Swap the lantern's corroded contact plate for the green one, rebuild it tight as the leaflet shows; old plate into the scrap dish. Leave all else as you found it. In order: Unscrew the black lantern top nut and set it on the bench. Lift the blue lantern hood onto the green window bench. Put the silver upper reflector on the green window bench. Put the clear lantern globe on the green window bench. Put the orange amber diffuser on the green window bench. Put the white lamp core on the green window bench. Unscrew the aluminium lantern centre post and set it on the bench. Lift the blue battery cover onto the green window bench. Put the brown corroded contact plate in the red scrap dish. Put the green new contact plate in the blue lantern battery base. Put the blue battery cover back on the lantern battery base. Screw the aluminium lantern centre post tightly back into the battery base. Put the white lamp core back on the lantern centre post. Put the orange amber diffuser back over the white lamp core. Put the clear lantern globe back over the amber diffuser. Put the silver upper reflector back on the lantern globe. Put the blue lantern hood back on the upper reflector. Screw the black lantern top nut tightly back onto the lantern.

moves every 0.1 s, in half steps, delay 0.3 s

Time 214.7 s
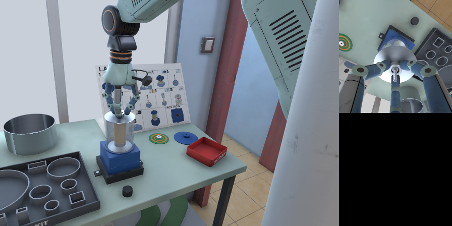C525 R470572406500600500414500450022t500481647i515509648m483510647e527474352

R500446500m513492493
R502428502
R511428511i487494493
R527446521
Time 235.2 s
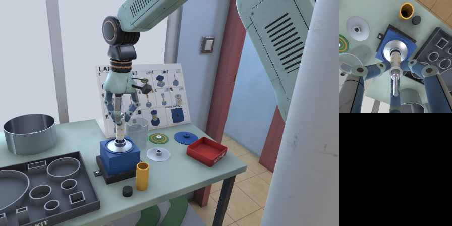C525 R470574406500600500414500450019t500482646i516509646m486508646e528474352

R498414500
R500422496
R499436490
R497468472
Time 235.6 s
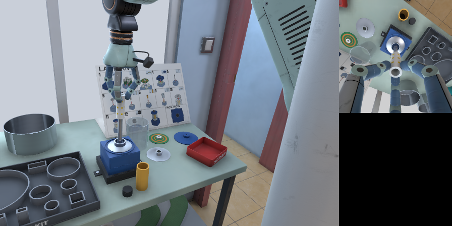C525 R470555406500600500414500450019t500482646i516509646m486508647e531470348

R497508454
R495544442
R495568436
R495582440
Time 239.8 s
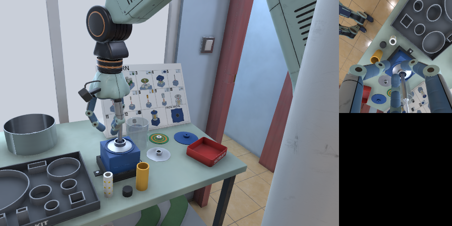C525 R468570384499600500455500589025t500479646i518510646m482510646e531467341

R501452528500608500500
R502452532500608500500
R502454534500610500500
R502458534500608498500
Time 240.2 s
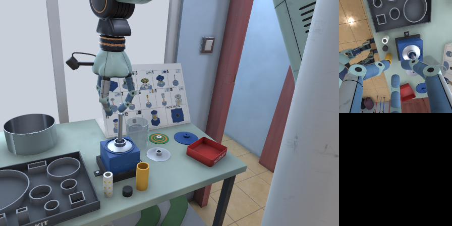C525 R468559389500600500536500593026t500479646i518511647m482511646e534466341

R503464540500608498500
R503472546502610500500
R503500544502602500500
R504526538500594498500
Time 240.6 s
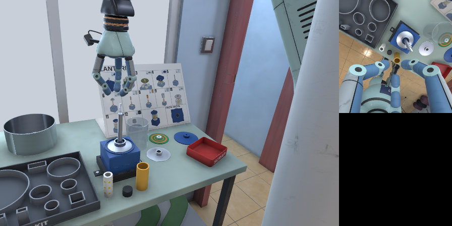C525 R469549397500600500594500535026t500479646i518510647m482511646e534467344

R503544526500576500500
R499552512500554500500
R500558504500530500500
R500564502502512500500
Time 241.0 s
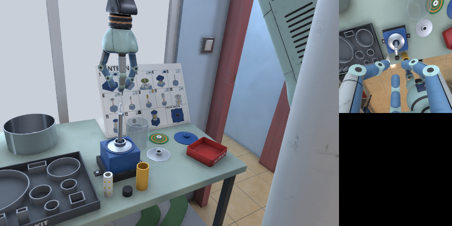C525 R470553406500600500594500466026t500479646i518510647m482511646e531470348

R500568500
R500566498t500505500i495497500m504498500
R500550498
R502530500t500505500i495497500m504497500
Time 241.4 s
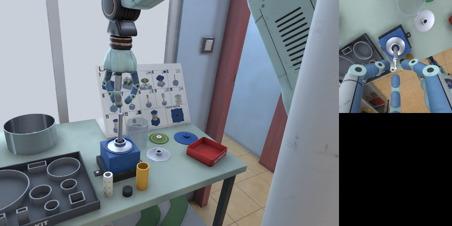C525 R470567406500600500588500453026t500479646i518510647m482511646e528473351

R502514500t500505500i495497500m504497500
R500504500t500505500i495497500m504497500
Rt500505500i495497500m504498500
Rt500499500i499499499m505498500
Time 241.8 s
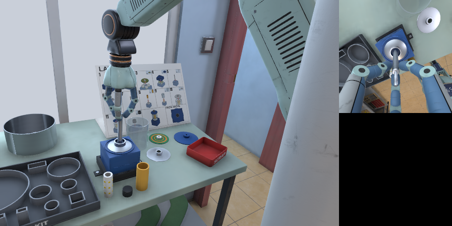C525 R470575406500600500588500453013t500486647i512507647m486508647e527475353

Rt500505498i492495496m506497497
Rt500513493i482490488m516491490
R500500500500492500500t500516491i479488486m518489487
R500500500500450500500
R498498500500406500500t500514492
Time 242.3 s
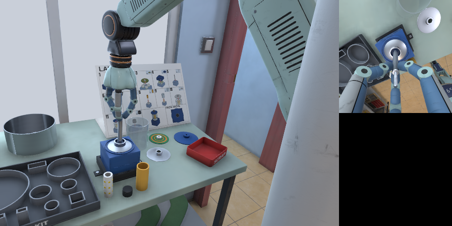C525 R470575406500600500589500454009t500488646i511506647m489506647e527475353

R498498498500386500500t500515492i479488486m519490487
R500498498498382500500t500516491i477486484m522489485
R500498498498382500500t500518489i475484481m524487482
R500498498500382502500t500519488i474484479m525487481
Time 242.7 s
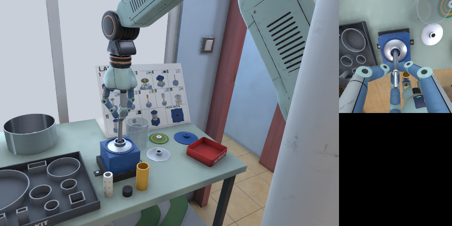C525 R469575406500600500599500510008t500489646i510506647m489506646e527475353

R500498498500382502500
R502498498500380500500i474484480
R502498498500382500500
R502498498498384500500
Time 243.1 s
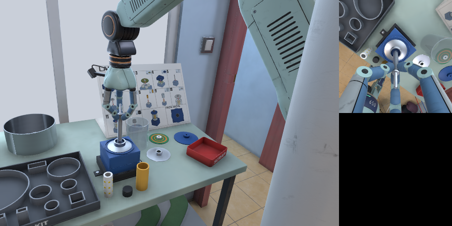C525 R469575406500600500555500584008t500489646i510506647m489506646e527475353

R502498498498384500500
R502498498500384500500
R504498500500380500500
R504498500500382500500
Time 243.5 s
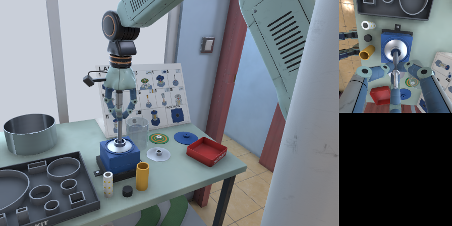C525 R470575406500600500470500595007t500489646i510506647m489506646e527475353

R502498500500382500500
R502498500500384500500
R502498502500382500500
R502498502500382500500
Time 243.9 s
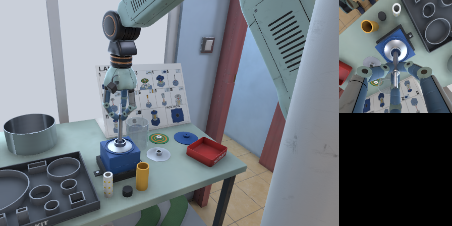C525 R470575406500600500406500535007t500489646i510506647m489506646e527474352

R500498502500382500500
R500498502500384500500
R500496502500382500500
R500498502500382500500
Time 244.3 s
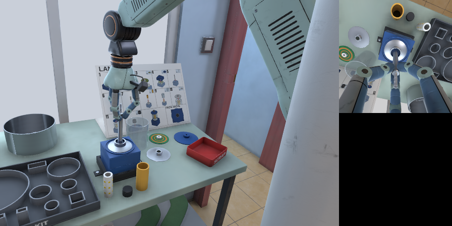C525 R470575406500600500420500440007t500489646i510506647m489506646e527474353

R500498502500382500500
R498496500500382502500t500514492i480487486m520490487
R498498500500384502500t500505498i493495496m507496496
R498498500500398500500t500499500i501501500m499501500
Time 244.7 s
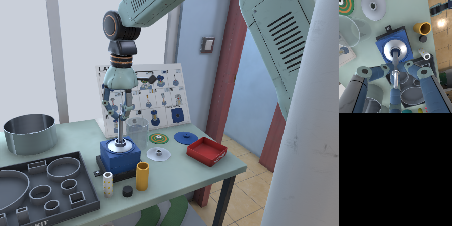C525 R470575406500600499486500401007t500489646i510506647m489506646e527475353

R500498498502482500500t500497500i503502500m498502500
R500498498502570500500t500496500i504502500m497502500
R502498498500610500500
R500500498500616500500t500498500m498501500
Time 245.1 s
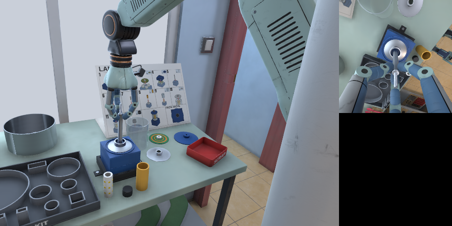C525 R470575406500600500541500409012t500487646i512507647m487507647e527475353

R500502500500616500500i502501500
R500502500500620500500t500498500m499501500
R500500500500618500500
R500498500500618500500
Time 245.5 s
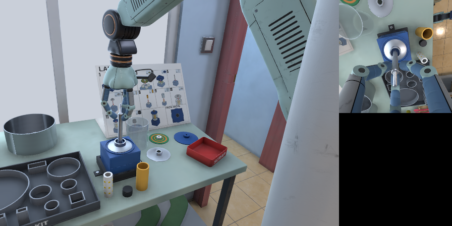C525 R470575406500600500448500415018t500483646i515509647m485508646e527474353

R500500500498616500500
R500500500498618500500
R500500500500620500500
R500500500500616498500
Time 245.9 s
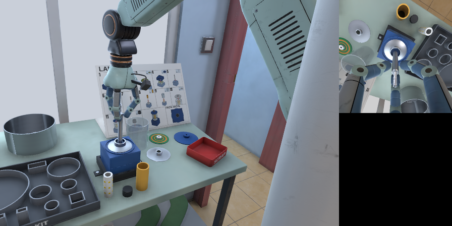C525 R470574406500600500401500488020t500482646i516509647m484509646e527474353

R500500500500616498500
R500500500500618500500
R500500500500618500500
R500500500500618500500
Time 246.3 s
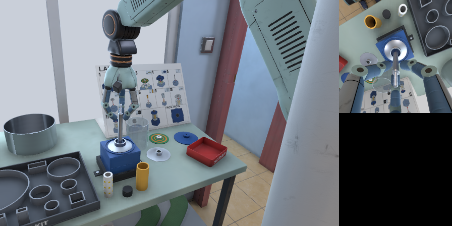C525 R470574406500600500429500570020t500482646i516509647m484509646e527475353

R500500500500616500500
R500500500500620500500
R500500500500618500500
R500500500500616500500
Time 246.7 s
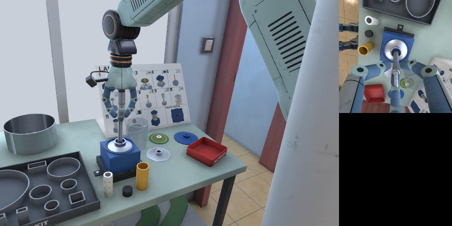C525 R470574406500600500499500600020t500482646i516509647m484509646e527475353

R500500500500618500500
R500500500500618498500
R500500500500616498500
R500500500502618500500t500504500i495497499m504498500
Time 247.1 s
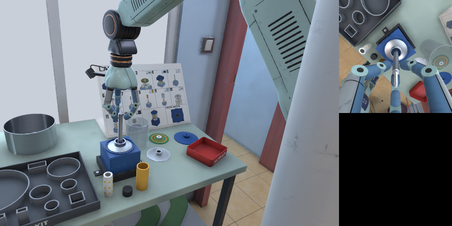C525 R470574406500600500578501563020t500482646i516509647m484509646e527474353

R500500500502618500500
R500500500500608500500t500504500i495497500m504498500
R500500500500568500500t500504500i496498500m504497500
R500500500500524500500t500504500i500501500m504497500
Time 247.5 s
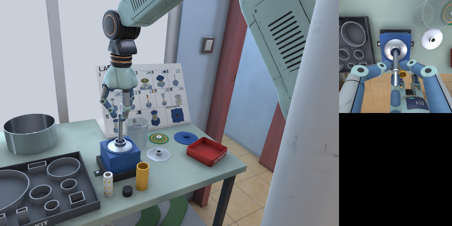C525 R470574406500600500598500479015t500485646i513508646m487508647e527474353

Rt500501500i498499499m501499499
Rt500508496i488493493m511494493
R500500500500492500500t500514492i480488487m518490487
R500500500500450500500t500514492i480489487m518489488
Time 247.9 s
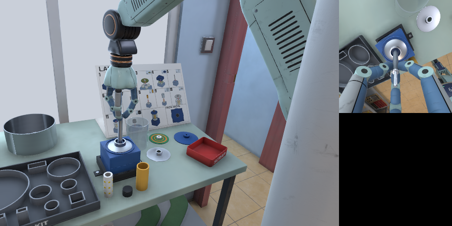C525 R470574406500600500587500450011t500486647i512507647m489507647e527474353

R500500500500406500500
R500498500500386500500t500514492i481488487m518489488
R500498498500382500500t500516491i479486485m521488486
R500498498500380500500t500518489i476485482m523487483
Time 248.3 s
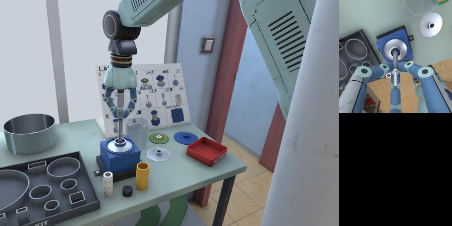C525 R470575406500600500600500496008t500488646i510507646m490506646e527475353

R500498500500382500500t500519488i475484481m524487482
R500498500500382500500
R500498500498384500500
R500498500498380500500
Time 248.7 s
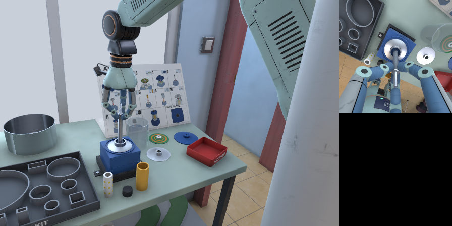C525 R470575406500600500573500569008t500488646i510507646m490506646e527475353

R500498500500382500500
R500498498500384502500
R500498498500382500500
R500498500500380500500
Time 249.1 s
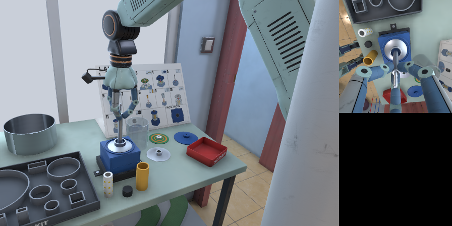C525 R470575406500600500493500600008t500488646i510507646m490506646e527475353

R500498500498380500500
R500498498498382500500
R500498498500384500500
R502498498500380500500
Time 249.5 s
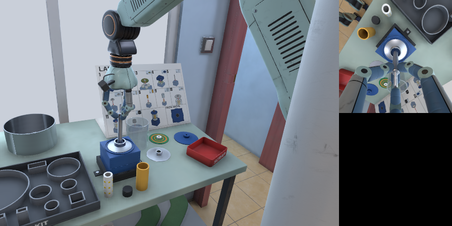C525 R470575406500600500417500556008t500488645i510507646m490506646e527475353

R502498498500382500500i476483481
R500498500500380500500
R500498500500382500500
R502498500500380500500
